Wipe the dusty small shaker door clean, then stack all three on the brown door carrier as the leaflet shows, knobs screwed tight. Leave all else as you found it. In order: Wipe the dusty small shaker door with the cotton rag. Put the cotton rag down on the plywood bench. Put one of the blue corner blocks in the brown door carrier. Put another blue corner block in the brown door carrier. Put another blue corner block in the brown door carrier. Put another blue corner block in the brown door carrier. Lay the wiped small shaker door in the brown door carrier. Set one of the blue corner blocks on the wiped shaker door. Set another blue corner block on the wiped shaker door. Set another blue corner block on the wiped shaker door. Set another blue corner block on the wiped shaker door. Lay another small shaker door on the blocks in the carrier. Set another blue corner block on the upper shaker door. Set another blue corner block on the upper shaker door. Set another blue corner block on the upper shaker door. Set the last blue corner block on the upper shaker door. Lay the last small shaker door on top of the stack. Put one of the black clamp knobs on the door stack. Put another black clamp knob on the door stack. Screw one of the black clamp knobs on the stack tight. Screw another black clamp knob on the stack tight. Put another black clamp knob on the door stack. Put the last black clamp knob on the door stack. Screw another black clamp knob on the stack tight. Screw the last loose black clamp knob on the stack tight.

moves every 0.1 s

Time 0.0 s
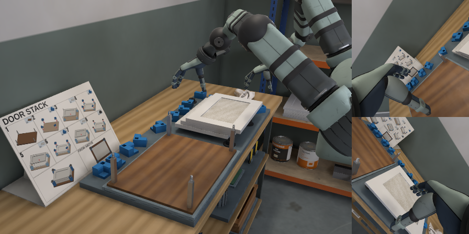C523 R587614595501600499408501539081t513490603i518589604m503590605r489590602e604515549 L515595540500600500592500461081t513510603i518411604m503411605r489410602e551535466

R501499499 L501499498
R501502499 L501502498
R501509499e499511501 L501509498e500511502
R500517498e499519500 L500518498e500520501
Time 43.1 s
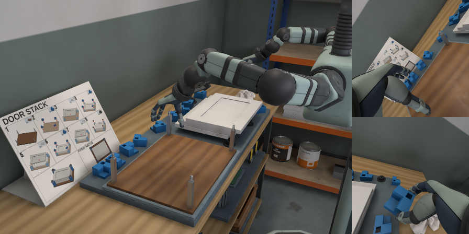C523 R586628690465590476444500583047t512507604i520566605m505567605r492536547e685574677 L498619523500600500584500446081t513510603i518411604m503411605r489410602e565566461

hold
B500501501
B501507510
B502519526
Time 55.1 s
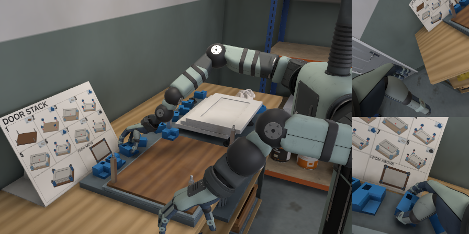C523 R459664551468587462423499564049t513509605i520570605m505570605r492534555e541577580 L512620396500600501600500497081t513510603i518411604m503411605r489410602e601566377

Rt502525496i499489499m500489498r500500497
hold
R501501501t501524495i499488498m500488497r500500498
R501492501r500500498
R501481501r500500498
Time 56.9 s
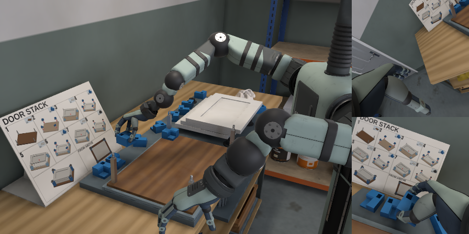C523 R459643535471587459419500558047t513510605i520569605m506569605r491535547e542565575 L512620396500600501600500497081t513510603i518411604m503411605r489410602e601566377

R499464449500493500500
R499464449500493500500
R499465449500493500500
R499470448500493500500
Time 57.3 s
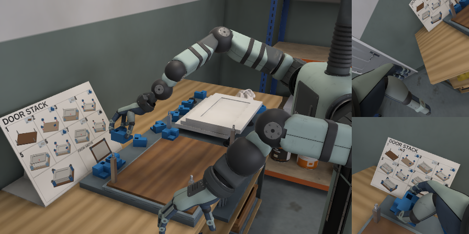C523 R459628512475587457413500549047t513510605i520569605m506569605r491535547e541558561 L512620396500600501600500497081t513510603i518411604m503411605r489410602e601566377

R499479450500493500500
R500498465500495500500
R501515483
R500515496t503525495m499489498r500501500
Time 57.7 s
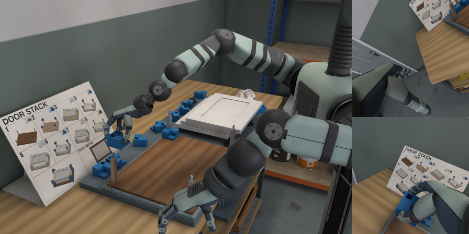C523 R459625497479587456410500543047t513510605i520569605m506569605r491535547e540559550 L512620395500600501600500497081t513510603i518411604m503411605r489410602e601566377

R500506501
hold
hold
hold
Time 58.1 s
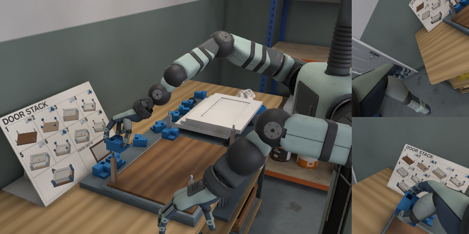C523 R459628496479587455410500543047t514510605i519569605m505569605r491536547e540560550 L512620396500600501600500497081t513510603i518411604m503411605r489410602e602566377

hold
hold
R502507501501498500500
R503513501501497500500
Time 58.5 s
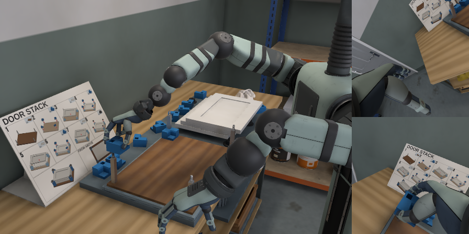C523 R459630496480587456409500541047t514510605i519569605m505569605r491536547e540561550 L512620396500600501600500497081t513510603i518411604m503411605r489410602e601566377

R502516501501498501500
R501515502
R502515501t501524495
R501513501
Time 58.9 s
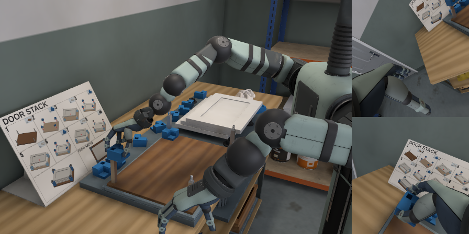C523 R459637496479587456409499541047t514510605i519569605m505569605r491536547e539564550 L512620396500600501600500497081t513510603i518411604m503411605r489410602e601566377

R501508501
hold
hold
hold
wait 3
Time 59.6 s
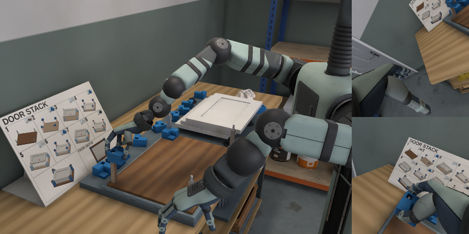C523 R459639496479587456409499541047t513510604i519569605m505569605r491536547e538566549 L512620396500600501600500497081t513510603i518411604m503411605r489410602e601566377

R501498500t500524495
hold
hold
hold
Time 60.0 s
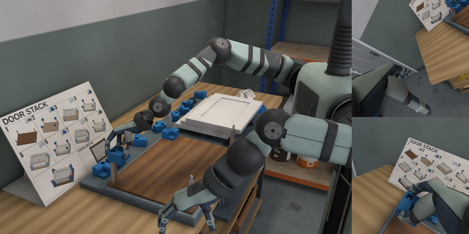C523 R460638496479587456409499541047t512510604i519569605m505569605r491536547e538566549 L512620396500600501600500497081t513510603i518411604m503411605r489410602e601566377

R501513501
R501528501
R500537501
R500536500
